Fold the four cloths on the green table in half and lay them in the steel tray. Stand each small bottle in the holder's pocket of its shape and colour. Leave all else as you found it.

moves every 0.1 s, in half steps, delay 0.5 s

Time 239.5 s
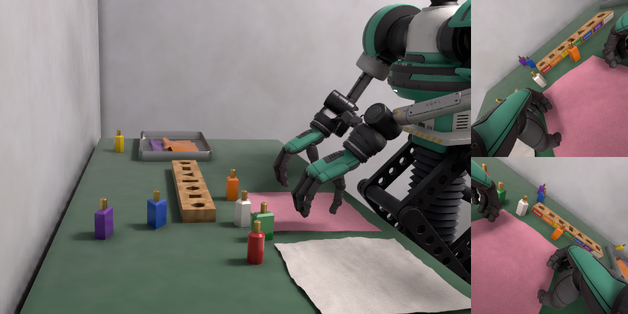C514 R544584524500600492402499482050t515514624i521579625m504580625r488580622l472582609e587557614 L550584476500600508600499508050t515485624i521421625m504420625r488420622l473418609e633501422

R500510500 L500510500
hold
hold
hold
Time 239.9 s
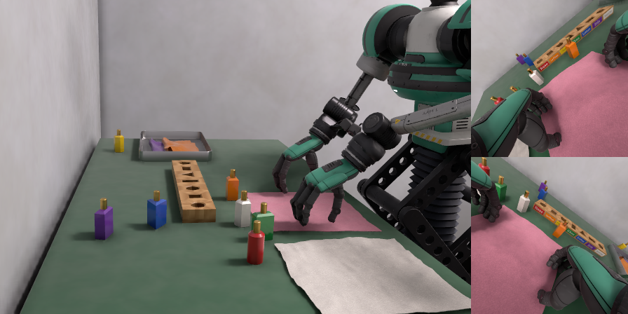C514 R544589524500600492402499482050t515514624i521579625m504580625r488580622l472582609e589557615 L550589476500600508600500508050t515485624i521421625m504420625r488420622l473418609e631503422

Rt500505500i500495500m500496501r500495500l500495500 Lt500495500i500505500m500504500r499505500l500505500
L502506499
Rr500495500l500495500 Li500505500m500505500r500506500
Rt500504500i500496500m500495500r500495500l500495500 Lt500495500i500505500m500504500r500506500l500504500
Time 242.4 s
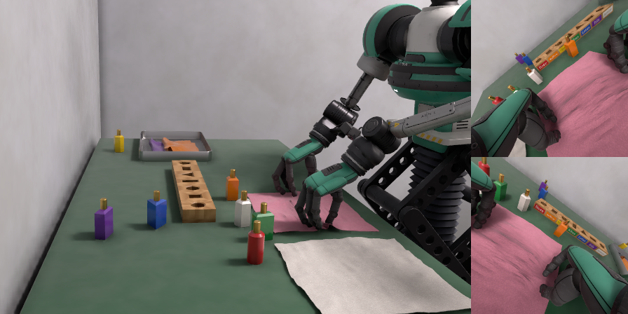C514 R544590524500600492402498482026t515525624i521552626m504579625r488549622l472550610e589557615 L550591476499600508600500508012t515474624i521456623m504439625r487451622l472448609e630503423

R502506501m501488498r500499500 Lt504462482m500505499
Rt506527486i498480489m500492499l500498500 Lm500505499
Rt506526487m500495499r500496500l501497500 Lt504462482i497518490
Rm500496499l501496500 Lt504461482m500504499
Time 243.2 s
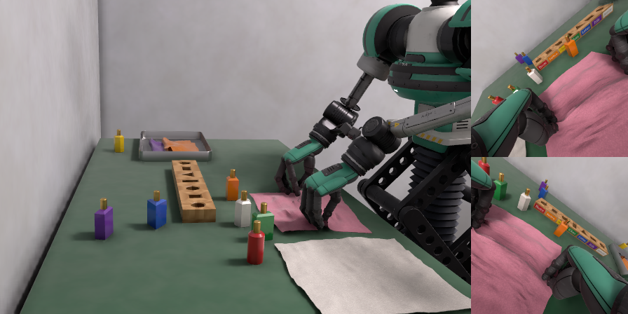C514 R544590524500600492402498482000t511551617i520542622m504566623r488557622l472559609e589557615 L550590476500600508600500508000t516468624i521455624m505453622r487453622l472451609e630503423

R498500501500500500500t504497503m500498501r500496500 L498500501t504461481
Rt505498502m500497501
R500502500t505499502m500497501 Lm501504498
Rm500496501 L500502500t504461480
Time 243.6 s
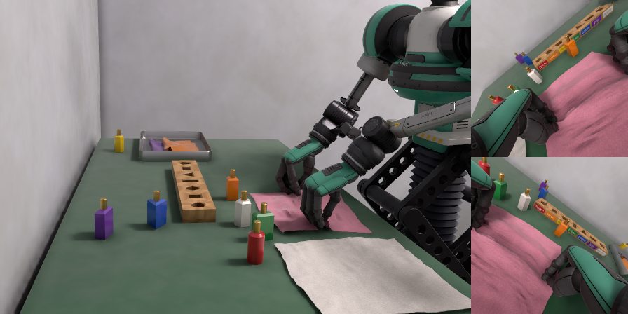C514 R544590524500600492402498482000t511547621i521544624m504565624r487552622l472553610e589557615 L550590476500600508600500508000t516467624i521455624m504454622r487453622l472451609e630503423

Rm500496500
R502502499m500495500
R502498499m500494500
R502492499
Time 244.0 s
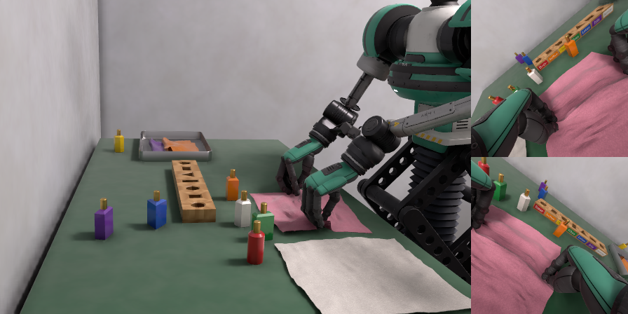C514 R543590524499600492402498482000t511548622i521546624m504562625r487547622l472549610e589557615 L550590476500600508600499508000t516467624i521454624m504456622r487453622l472451609e630503422

R500486500m500493499
R500482500m500493499
Rm500492499
Rm500492498
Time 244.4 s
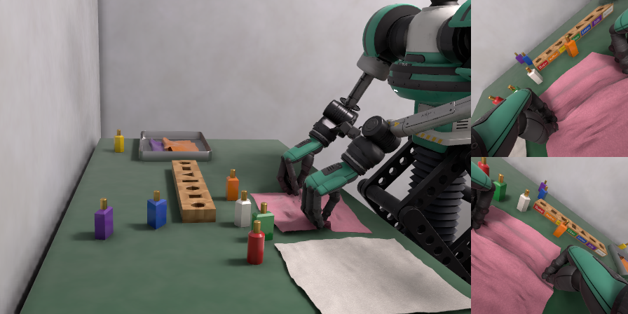C514 R543590524499600492402498482000t511548623i522547625m504560626r487547622l472548610e589557615 L550590476500600508600500508000t516467624i521454624m504456622r487453622l472451609e630503422

Rt504497500i500504501m500496498r500504500l500504500
hold
Rt504497500
R499496498502496499500t504496501i501507502m500499499r500503500l500504500
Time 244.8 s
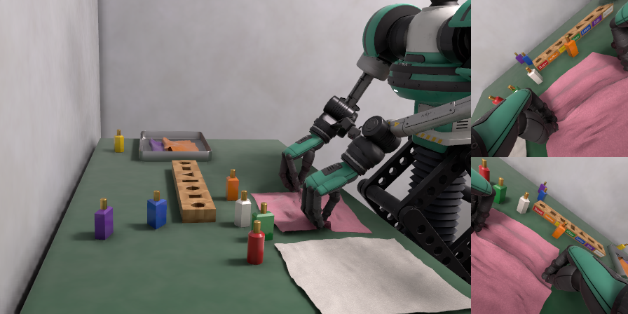C514 R544587524500600492402498482000t511547624i521546624m504556627r487547622l472548610e589557615 L550590476500600508600500508000t516467624i521454624m504456622r487453622l472451609e630503422

R503490497504488501500t504486502i502516504m500509500r500509500l498511501
R507486496504486501500t503474502i503528503m500518501r500520501l500519501
R507488496t503472500i503533502m500519499r500522500l499522500
R505492496t501481499i499520499l501518499
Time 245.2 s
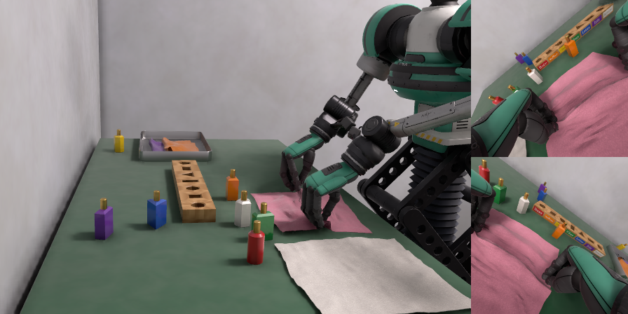C514 R544587524500600492402498482000t510545623i521546624m504554627r487550622l472552610e589557615 L550590476500600508600500508000t516467624i521454624m504456622r487453622l472451609e630503422

R503496497i498511498m500510499r500510499l501510499
Rr500507499l501506499
Rt501499500i499501499m500504500
Rt501500500r500502500
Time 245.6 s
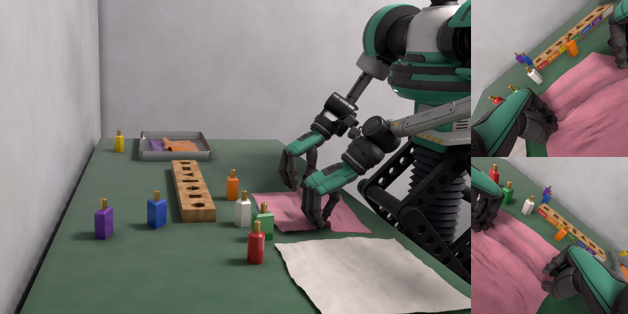C514 R545585524500600494403499475032t514523625i524569628m504570627r487568623l472570611e587556614 L550590476500600508600500508000t516467624i521454624m504456622r487453622l472451609e630503422

hold
hold
hold
hold
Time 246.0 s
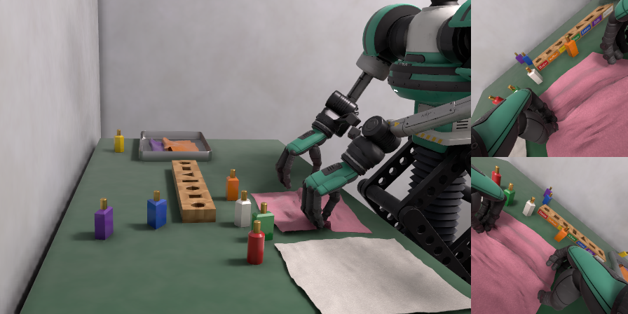C514 R545584523500600494403499475051t514514624i522580626m504579626r487579621l472581609e587556614 L550590476500600508600500508000t516467624i521454624m504456622r487453622l472451609e630503422

hold
hold
R500504500
R500508500
R500510500
R500510500
R500510500
R500508500
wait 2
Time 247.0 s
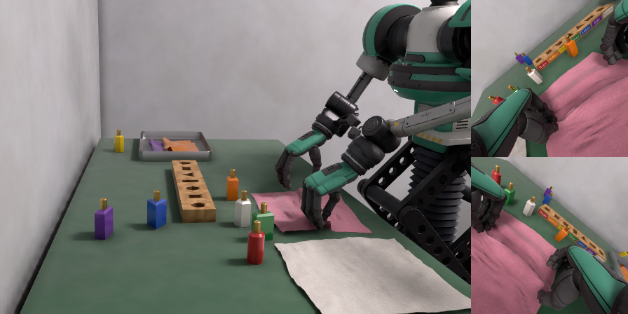C514 R545585523500600494403499475051t515514624i521579626m504580626r487580622l472582609e587556614 L550590476500600508600500508000t516467624i521454624m504456622r487453622l472451609e630503422

hold
R501504498501498502500
R503508495501496504500
R501512496
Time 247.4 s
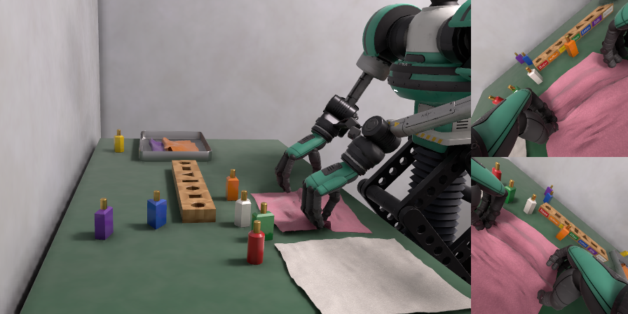C514 R545587523500600494403499475051t515514624i521579626m504580626r487580622l472582609e588557614 L550590476500600508600500508000t516467624i521454624m504456622r487453622l472451609e630503422

R499514498
R500512500
R500510500
hold
hold
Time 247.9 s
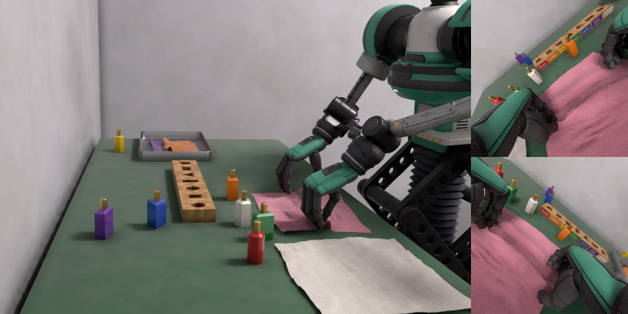C514 R546588523499600495404497474051t515514624i521579626m504580626r487580622l472582609e588557614 L550590476500600508600500508000t516467624i521454624m504456622r487453622l472451609e630503422

hold
R500506500501500498500t500501501
hold
hold
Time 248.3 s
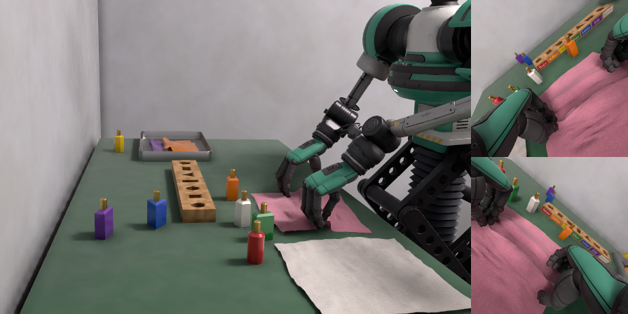C514 R546590522498600495404497474051t515514624i521579626m504580626r487580622l472582609e589557615 L550590476500600508600500508000t516467624i521454624m504456622r487453622l472451609e630503422

Rt501503500i500497500m500497500r500497500l500497500
Rt500505500i500495500m500495500r500495500l500495500
Ri500495500r500495500l500495500
Ri500494500m500495500r500495500l500495500
Rt501505500i500494500m500495500r500495500l500495500
